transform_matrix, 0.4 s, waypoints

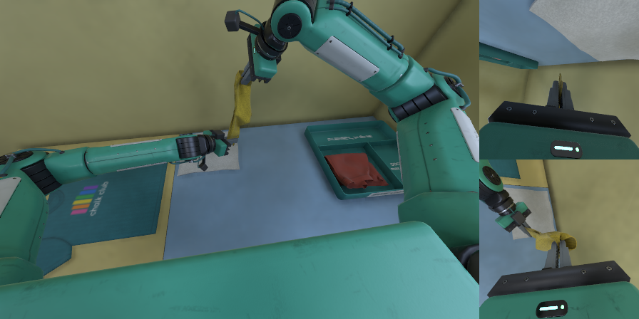R 600 -93 361, 52 30 -80, 84 -3 54, 4. L 596 -52 116, 50 -75 -44, 82 57 -3, 4. Base. Head -8 52. Camera 130 -10 586, 61 -8 -79, -14 -99 0
right matrix: -0.144 0.840 0.523 0.600 0.953 -0.026 0.303 -0.093 0.268 0.541 -0.797 0.361; gripper: 0.004
left matrix: -0.269 0.822 0.501 0.596 0.348 0.569 -0.745 -0.052 -0.898 -0.026 -0.439 0.116; gripper: 0.004
base: 0.000 0.000 0.000
head: -0.138 0.907

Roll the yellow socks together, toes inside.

right matrix: -0.234 0.845 0.482 0.595 0.909 0.013 0.417 -0.102 0.346 0.535 -0.771 0.356; gripper: 0.000
left matrix: -0.158 0.928 0.338 0.594 0.359 0.373 -0.855 -0.058 -0.920 -0.013 -0.392 0.114; gripper: 0.000
